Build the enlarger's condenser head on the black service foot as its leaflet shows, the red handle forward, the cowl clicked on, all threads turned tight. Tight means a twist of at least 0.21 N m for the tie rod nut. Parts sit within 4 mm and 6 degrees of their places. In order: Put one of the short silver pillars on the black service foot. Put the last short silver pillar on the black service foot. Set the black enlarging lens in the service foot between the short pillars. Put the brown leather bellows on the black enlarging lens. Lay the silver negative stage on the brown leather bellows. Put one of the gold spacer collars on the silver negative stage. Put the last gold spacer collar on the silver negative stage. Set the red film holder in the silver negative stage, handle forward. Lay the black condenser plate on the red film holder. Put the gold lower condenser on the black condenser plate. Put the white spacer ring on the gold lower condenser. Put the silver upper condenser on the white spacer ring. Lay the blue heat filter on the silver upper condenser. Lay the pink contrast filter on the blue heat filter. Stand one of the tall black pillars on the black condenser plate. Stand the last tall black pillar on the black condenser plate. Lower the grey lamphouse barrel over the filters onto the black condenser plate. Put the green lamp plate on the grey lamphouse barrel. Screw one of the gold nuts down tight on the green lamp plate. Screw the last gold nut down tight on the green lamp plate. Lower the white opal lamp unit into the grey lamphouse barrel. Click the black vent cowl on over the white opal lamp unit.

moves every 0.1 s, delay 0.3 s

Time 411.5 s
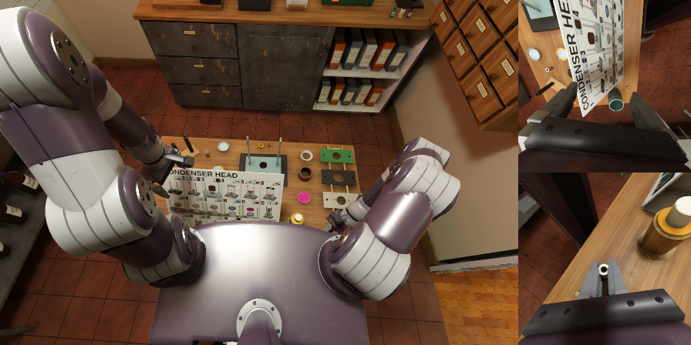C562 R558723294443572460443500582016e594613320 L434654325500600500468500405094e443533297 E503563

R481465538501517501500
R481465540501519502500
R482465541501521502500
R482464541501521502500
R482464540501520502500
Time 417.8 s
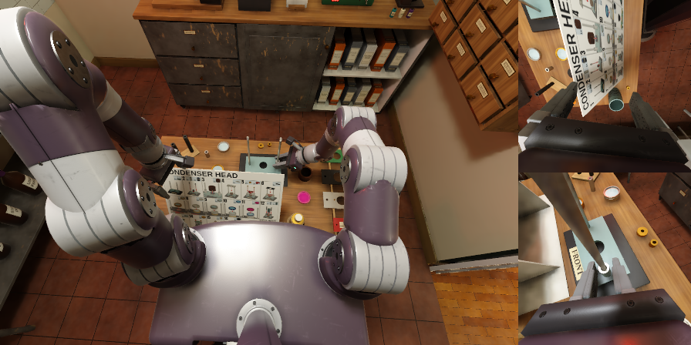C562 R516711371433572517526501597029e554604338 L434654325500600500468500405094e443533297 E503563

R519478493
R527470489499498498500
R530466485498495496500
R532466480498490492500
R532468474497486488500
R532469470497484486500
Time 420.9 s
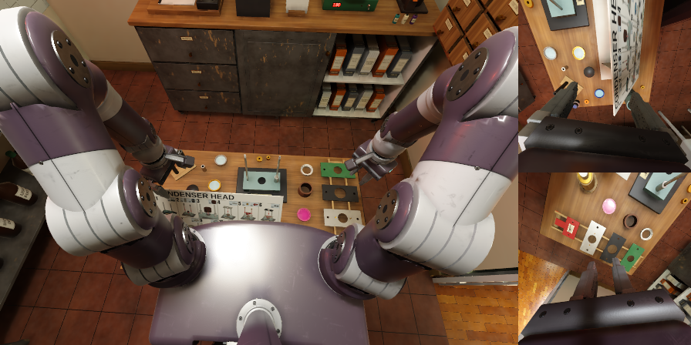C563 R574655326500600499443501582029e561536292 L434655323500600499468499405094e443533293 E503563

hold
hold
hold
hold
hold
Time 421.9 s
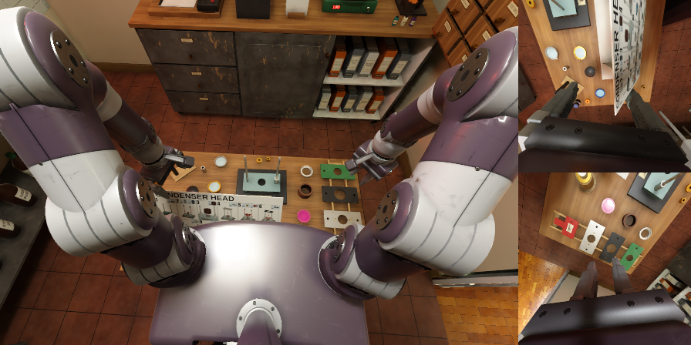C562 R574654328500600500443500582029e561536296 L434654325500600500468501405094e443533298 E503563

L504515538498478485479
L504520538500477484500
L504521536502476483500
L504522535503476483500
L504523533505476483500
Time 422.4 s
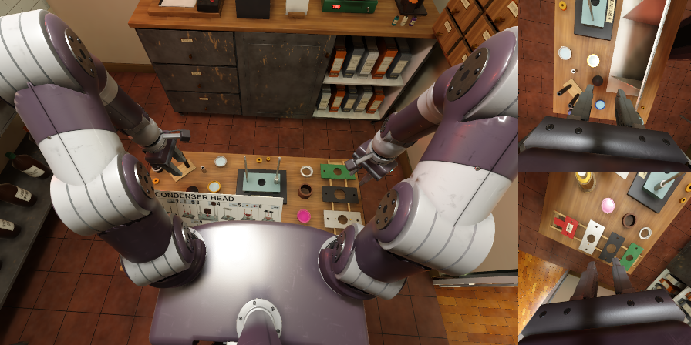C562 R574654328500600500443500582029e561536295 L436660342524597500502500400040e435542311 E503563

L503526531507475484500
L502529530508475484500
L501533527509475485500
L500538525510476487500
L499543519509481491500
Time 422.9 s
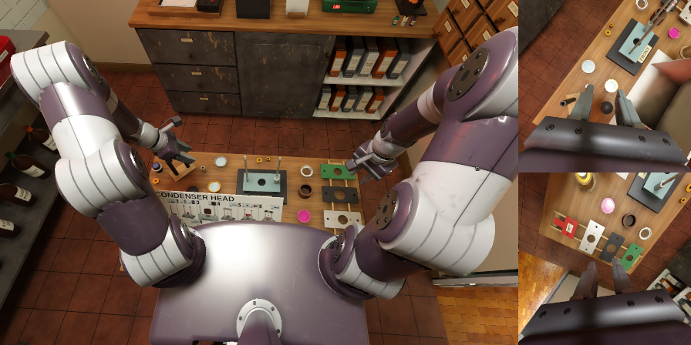C562 R574654328500600500443500582029e561536295 L438674360548585524546499411040e423561323 E503563

L498547514507487494500
L499549509504493497500
L499548504502497500500
L500539500
L500528499
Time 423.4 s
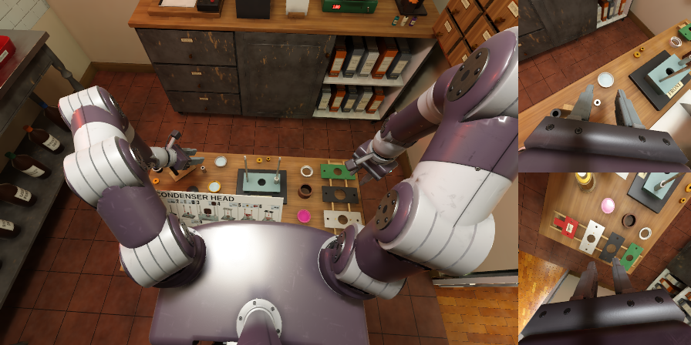C562 R574654328500600500443500582029e561536295 L438699371550572548570499428040e417590330 E503563

L500514498
L500504498
hold
hold
hold
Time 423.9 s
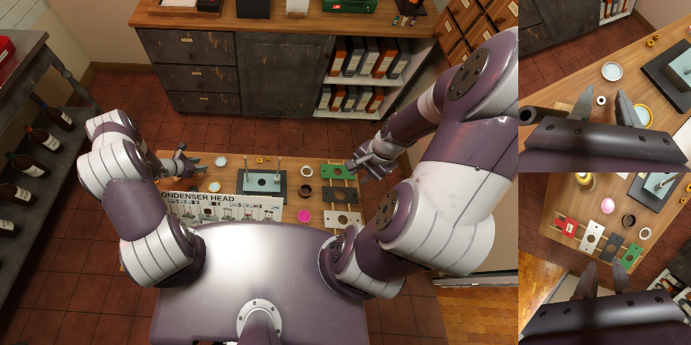C562 R574654328500600500443500582029e561536295 L438712371550572549570500429040e416602331 E503563

hold
hold
L500498499
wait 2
L501499499
hold
L501503500
L501510502
L500515502
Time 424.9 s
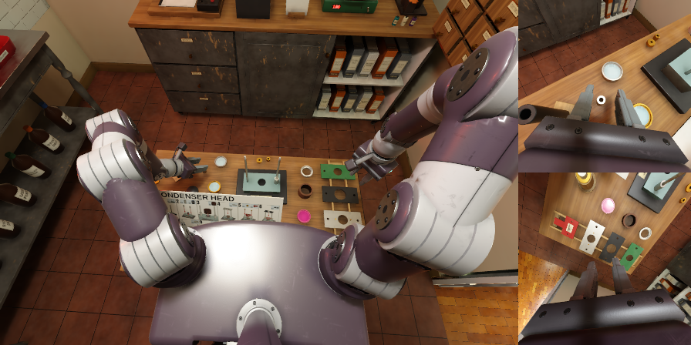C562 R574654328500600500443500582029e561536295 L438712371549572549570500429040e416602331 E503563

L500517501
L500517500
L500515499
L500511499
hold
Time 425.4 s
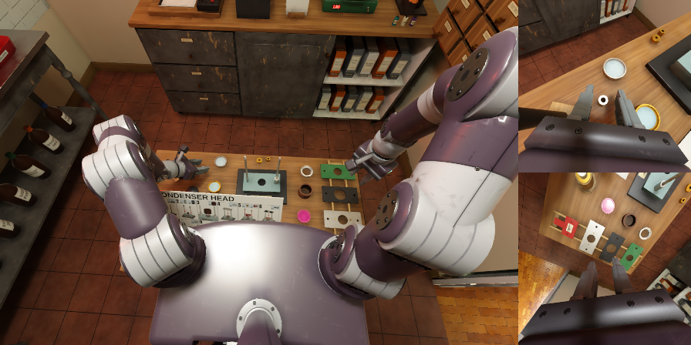C562 R574654328500600500443500582029e561536295 L438719372549572549570500429040e416609331 E503563

hold
hold
hold
L500499499500500500460
hold
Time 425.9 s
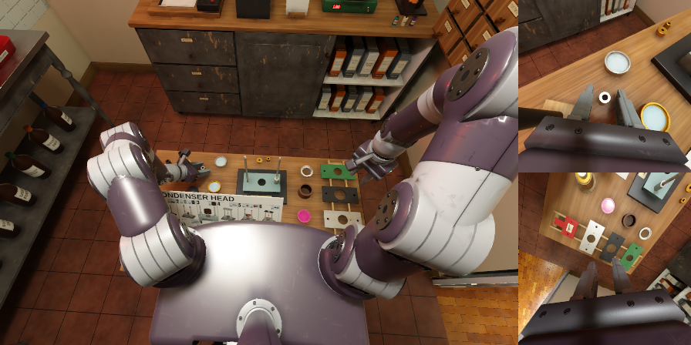C562 R574654328500600500443500582029e561536295 L438724372549572549570500429040e417614331 E503563

hold
hold
L501492499
L503480498501502500500
L509468495500505500500
L518460491500509500500
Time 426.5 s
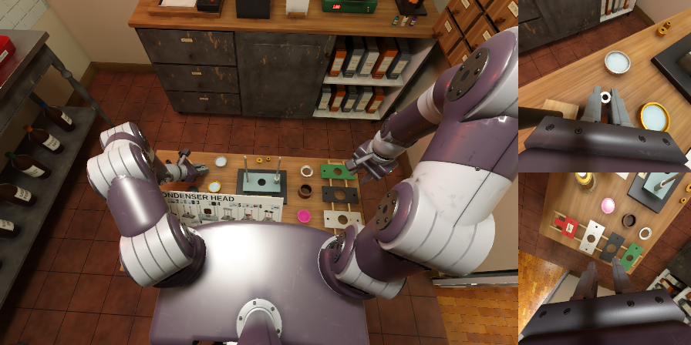C562 R574654328500600500443500582029e561536295 L438723372549572549570500429017e417612331 E503563

L525455488500512499500
L529455485499514499500
L530455485499515499500
L531455484500516499500
L532455484500516499500
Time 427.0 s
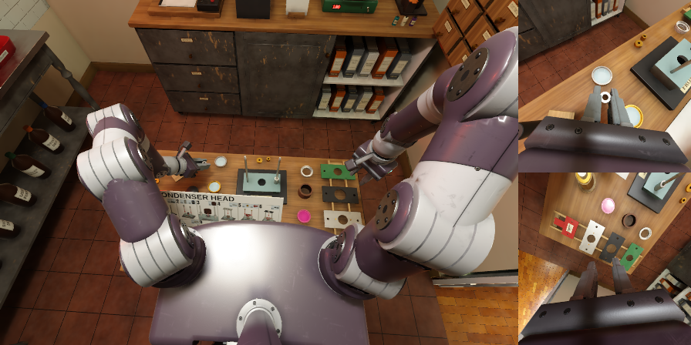C562 R574654328500600500443500582029e561536295 L446704368555572542560501420017e421591332 E503563

L531456484499516499500
L531456483499516499500
L531456483500516499500
L530457484500515499500
L530458484499514499500
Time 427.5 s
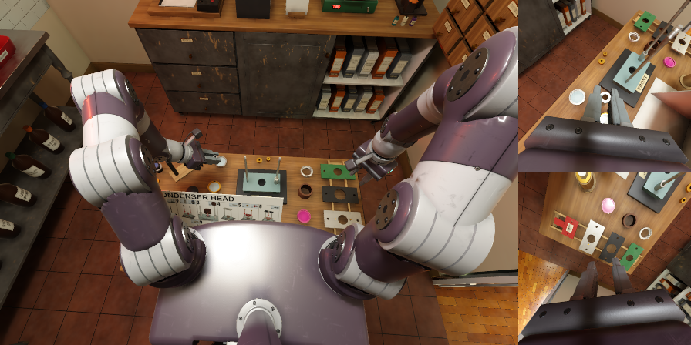C562 R574654328500600500443500582029e561536296 L463679360564573525535501406017e432568328 E503563

L526462485499512499500
L520471488499509499500
L513481492
L505492496500502499500
hold
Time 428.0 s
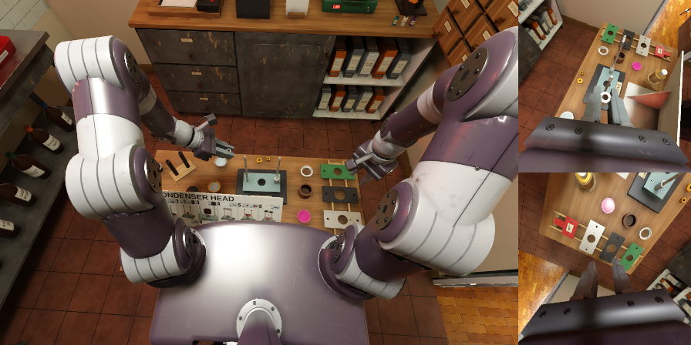C562 R574654328500600500443500582029e561536296 L476659353568573510513501401017e442553321 E503563

hold
hold
L509500501
L518501502499500500500
L518502502
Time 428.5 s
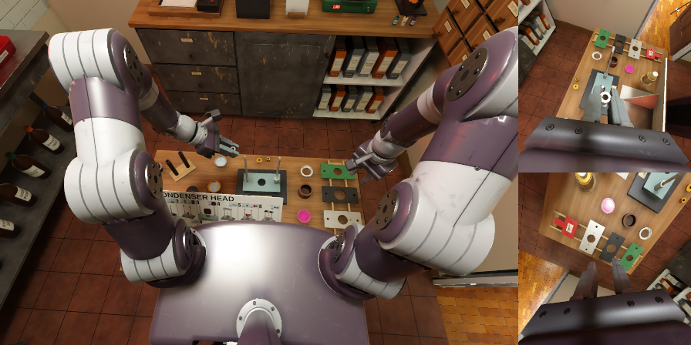C562 R574654328500600500443500582029e561536296 L480655351569572506509500400017e444550319 E503563

L514501502
L509502500
L505504500
L501506499
L500507499
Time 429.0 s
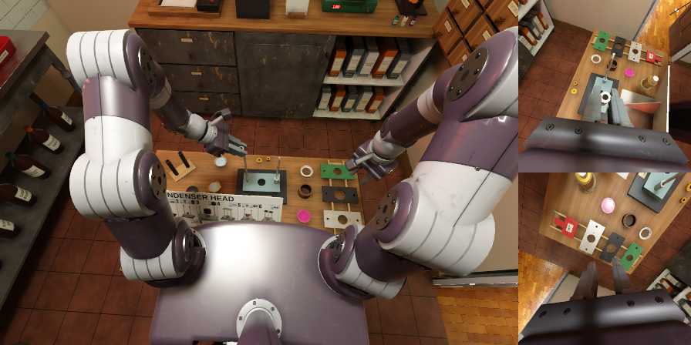C562 R574654328500600500443500582029e561536295 L487656353569572505508499400017e449551321 E503563

L500507499
L499506499
L499503499
hold
hold
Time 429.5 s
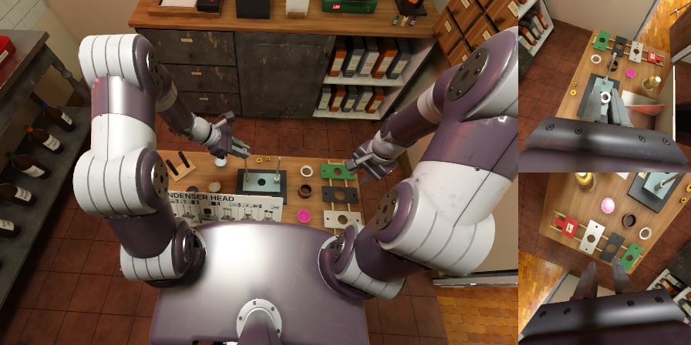C562 R574654328500600500443500582029e561536295 L489660353569572505508499400017e450554323 E503563

L500511499
L500524499
L500531499e499525518
L499533500e499527519
L499535500e499529518
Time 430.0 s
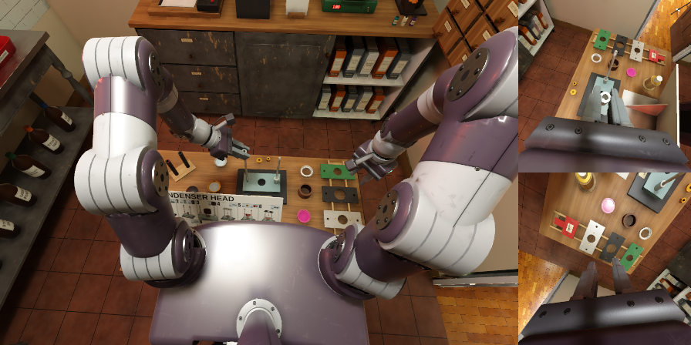C562 R574654328500600500443500582029e561536296 L488663353569572505508499400017e450556325 E503563

L500535499
L500534499
L499535499
L499535499
L499534499
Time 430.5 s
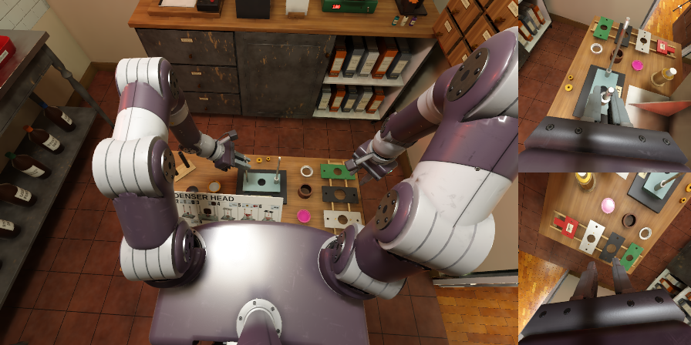C562 R574654328500600500443500582029e561536296 L489683353570572505508499400017e449576336 E503563

L500533499
L500531499
L499524499
L499516500
L500510499
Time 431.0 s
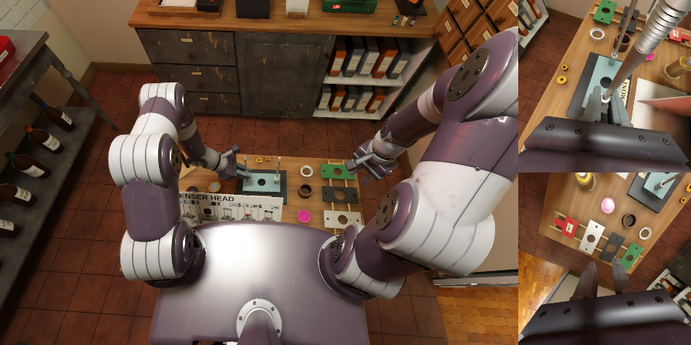C562 R574654328500600500443500582029e561536295 L489703353570572505508499400017e449594340 E503563

L500506499
hold
hold
hold
L500500499500500500512
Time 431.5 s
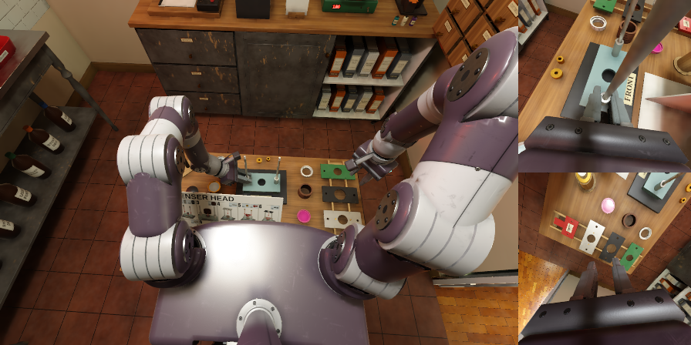C562 R574654328500600500443500582029e561536295 L489710353569572505509499400017e449600341 E503563

hold
hold
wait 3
L491489499500500500524
L481480498500501501500
L470476499500504504500
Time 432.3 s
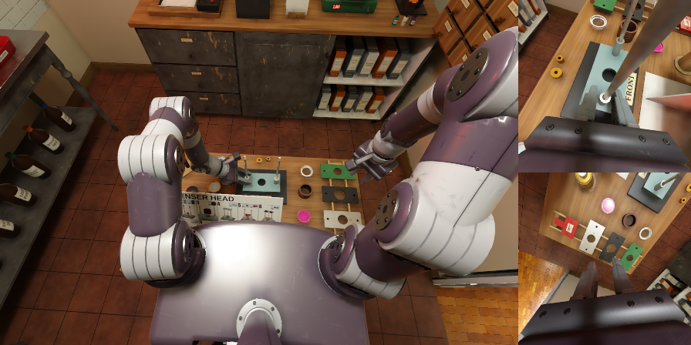C562 R574654328500600500443500582029e561536295 L489711353569572505509499400029e449600341 E503563

L461477500500509508500
L454481503500512511500
L451486506500515513500
L449488508501516514500
L448490509502517515500
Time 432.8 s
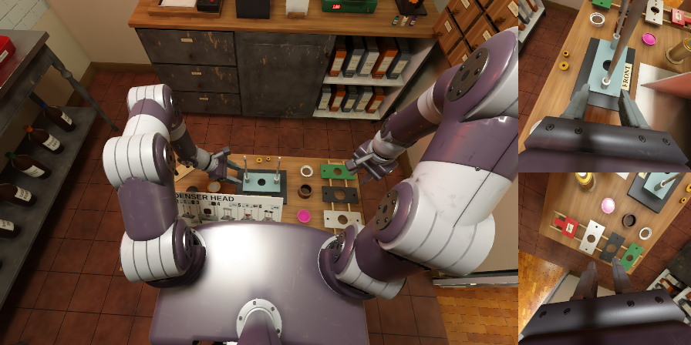C562 R574654328500600500443500582029e561536295 L474700353563577500500500400053e438586339 E503563

L448491509503517515500
L448491509504517515500
L448491510505518516500
L447490511506518516500
L448490512507517514500
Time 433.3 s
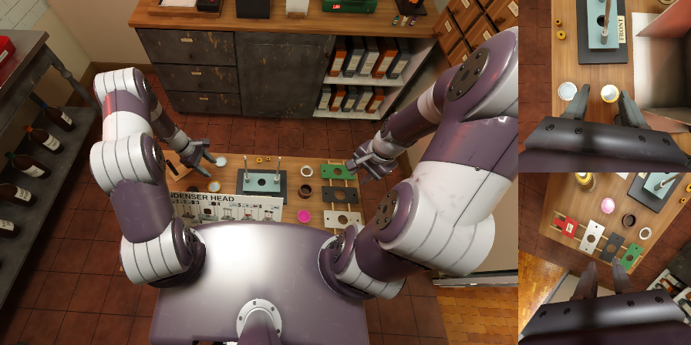C562 R574654328500600500443500582029e561536295 L449695357543590489473500404053e432579337 E503563

L448490512507516513500
L448491512508516513500
L448492512508515512500
L449496513507511509500
L451503513505508506500
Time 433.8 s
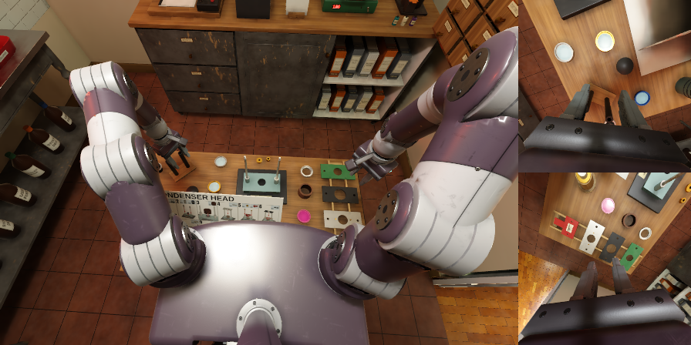C562 R574654328500600500443500582029e561536295 L420690363515598491444501417053e426574334 E503563

L454514511
L459524509501502502500
L470534506
L481539504
L490534501
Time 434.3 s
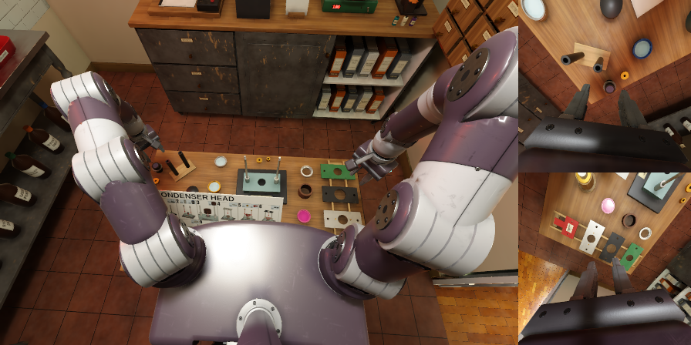C562 R574654328500600500443500582029e561536295 L391693370501600499429500429053e413584332 E503563

L496524500
L500513500
hold
hold
hold
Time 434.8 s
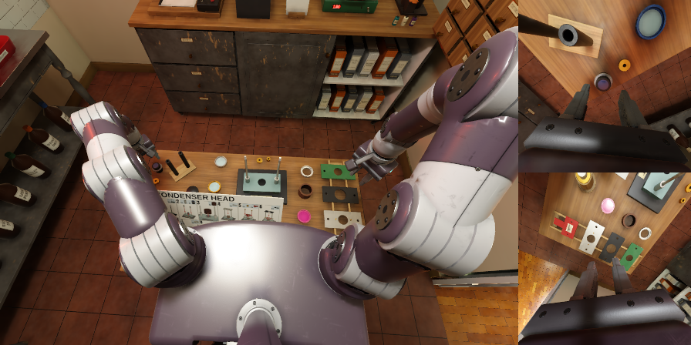C562 R574654328500600500443500582029e562536295 L384709372501600499429500430053e410600333 E503563

L500510500
L500521502500499500500
L501524501
L501521500501500501500
L500512499
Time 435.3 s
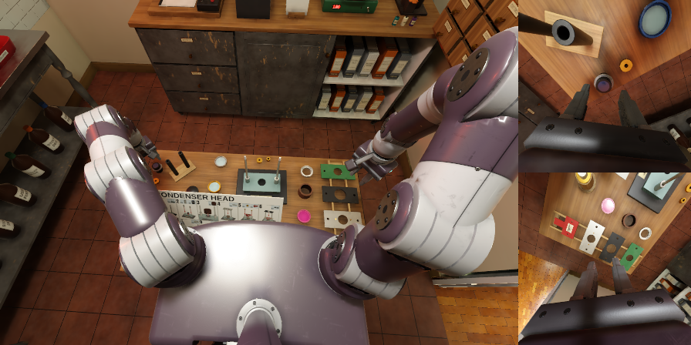C562 R574654328500600500443500582029e561536295 L383714372500600500429500430053e410606334 E503563

L501503499
hold
hold
L500499499500500500460
L500499499500500500460
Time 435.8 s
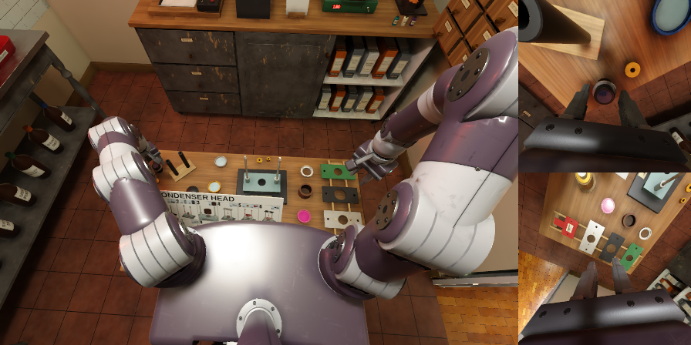C562 R574654328500600500443500582029e562536295 L384722372500600500429500429053e410612333 E503563

L500499499500500500460
L501499499500500500490
L501497499500500500490
L501486499500500500490
L500472500
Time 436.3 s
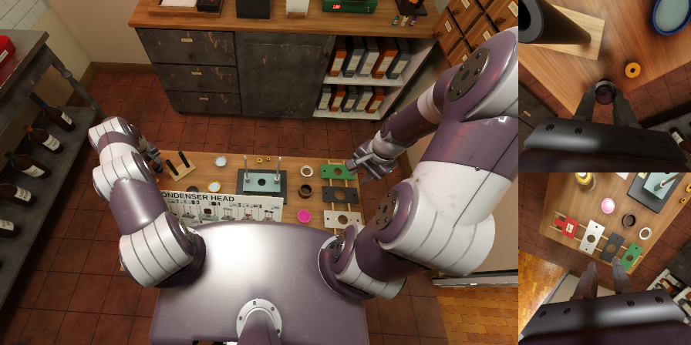C562 R574654328500600500443500582029e562536295 L384722372500600500429500429033e410612333 E503563

L502458499
L505449498
L510447497
L515447496
L522449495
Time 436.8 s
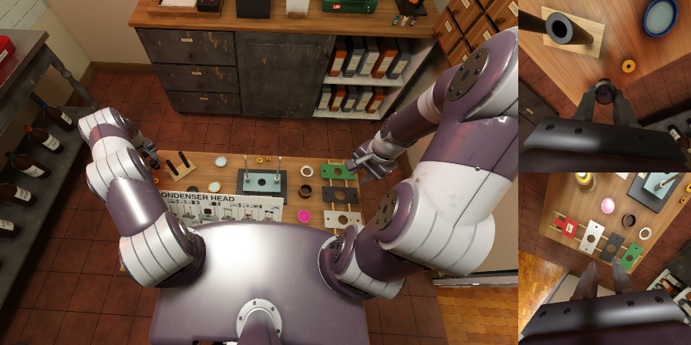C562 R574654328500600500443500582029e562536295 L384708372499600501429500429033e411595333 E503563

L528452494
L535458493
L539463492
L544468491
L547472490
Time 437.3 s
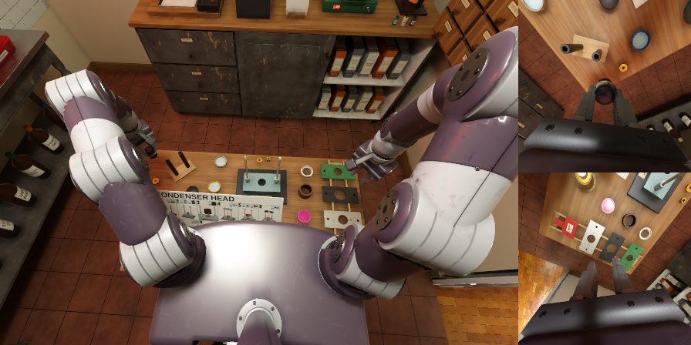C562 R574654328500600500443500582029e562536295 L395682371499600501429500429033e420570329 E503563

L549476490
L550478490
L550478490
L550479490
L550479490
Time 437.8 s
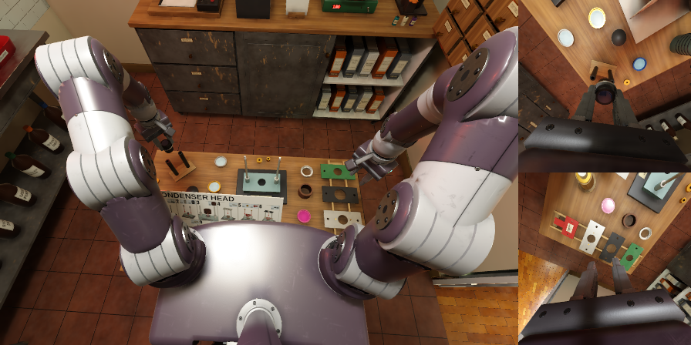C562 R574654328500600500443500582029e561536295 L420666366499600500429499429033e436553323 E503563

L550479490
L550479490
L550479490
L549479490
L550479490
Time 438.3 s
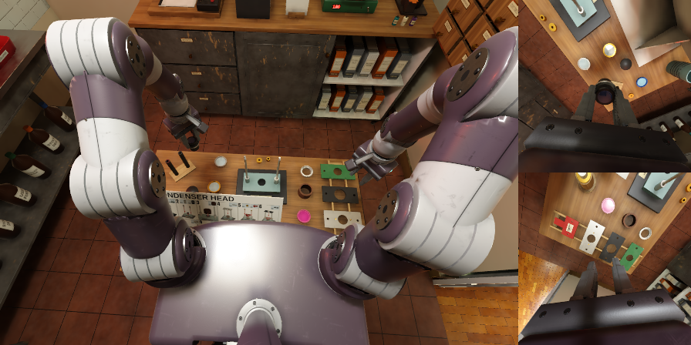C562 R574654328500600500443500582029e561536295 L447655362499600500429499429033e452543315 E503563

L550480490
L550482490
L552488489
L551497490
L546513491
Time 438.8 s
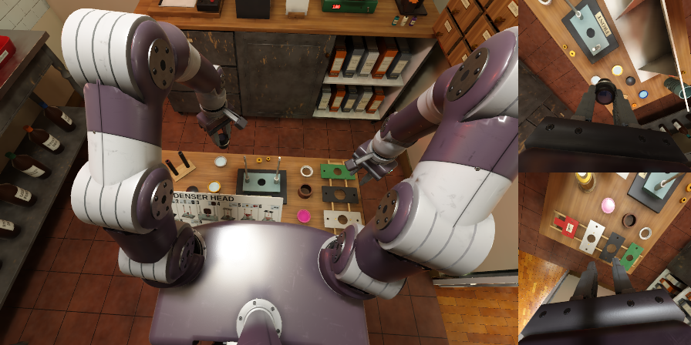C562 R574654328500600500443500582029e561536296 L471646357498600500429499429033e462539309 E503563

L539529492
L527541495
L515548497e520525523
Re501499501 L506551498e518528526
L502552499
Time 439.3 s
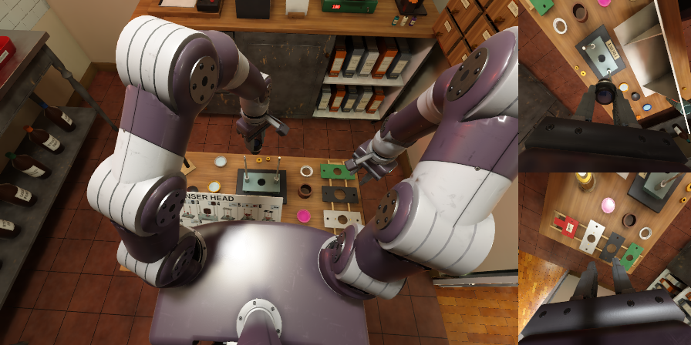C562 R574654328500600500443500582029e561536296 L497649353498600500429499429033e475542309 E503563

L500553499
L499553499501500499500
L499552499
L499549499
L499540500
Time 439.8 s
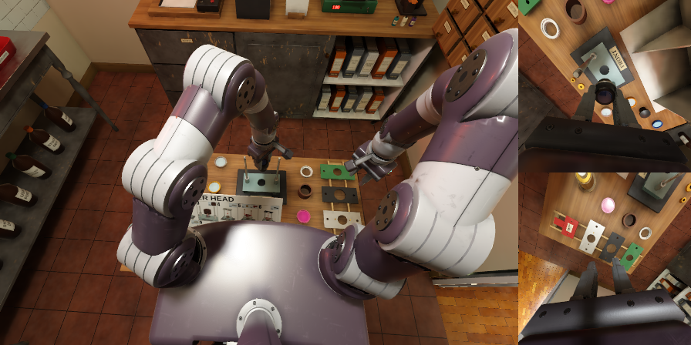C562 R574655328500600500443500582029e561537296 L501682352499600499429499429033e486565325 E503563

L499529499
L499515499
hold
hold
hold
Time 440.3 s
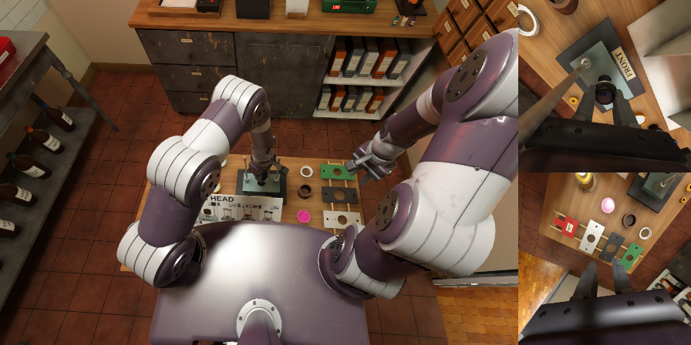C562 R574655328500600500443500582029e561537295 L501704352499600500429499429033e489581330 E503563

hold
hold
L499499500
L498499500
hold
hold
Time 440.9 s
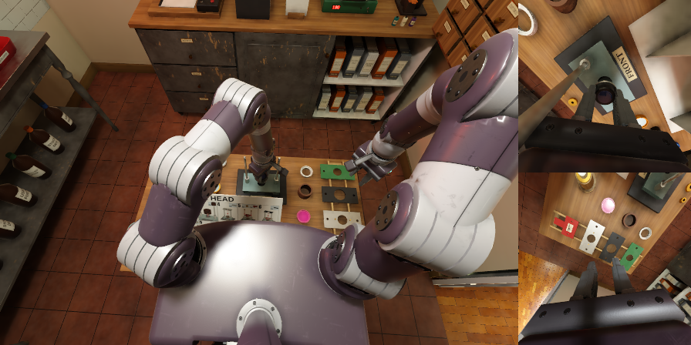C562 R574655328500600500443500582029e561537296 L501704352500600500429500429033e489581331 E503563

hold
L499503499
L499507499500500501500
L499507499
L499505500
L499505499
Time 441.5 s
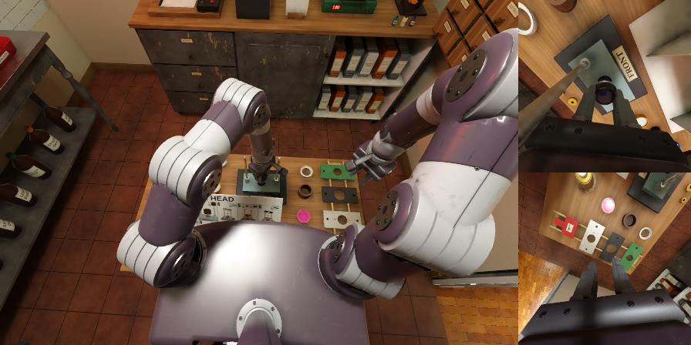C562 R574655328500600500443500582029e561537296 L501705352500600500429500429033e489581331 E503563

L499506499
L499506499
L499504499
L500503499
hold
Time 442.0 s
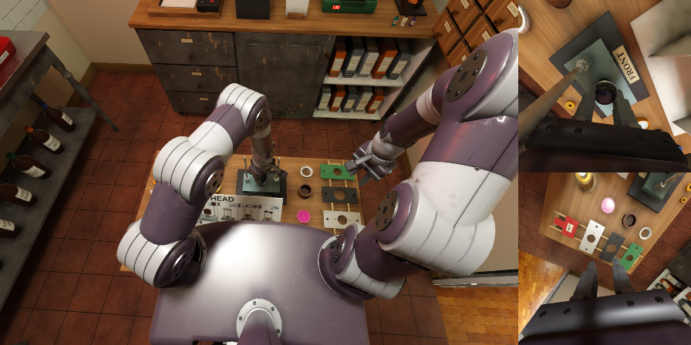C562 R574655328500600500443500582029e561537296 L501709352499600500429499429033e490586332 E503563

hold
hold
L500505499
L500511499
L500511499
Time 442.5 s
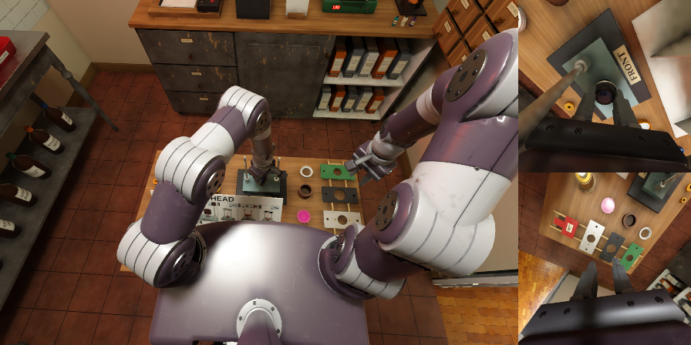C562 R574655328500600500443500582029e561537295 L501710352498600500429499429033e490587332 E503563

L500507499
L500503499
hold
hold
L500500499500500499511
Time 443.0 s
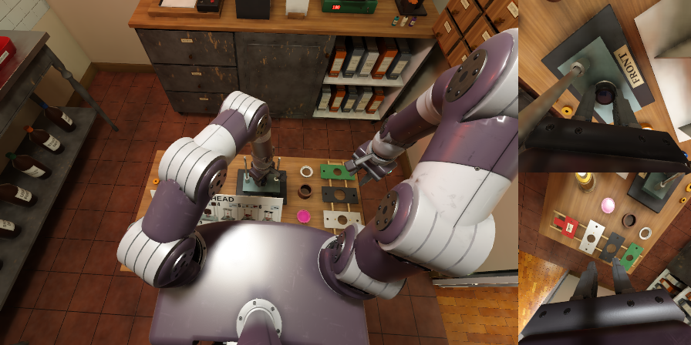C562 R574655328500600500443500582029e561537296 L501715352498600500429499429033e491591333 E503563

hold
L500499499500500500500
hold
L499499499
hold
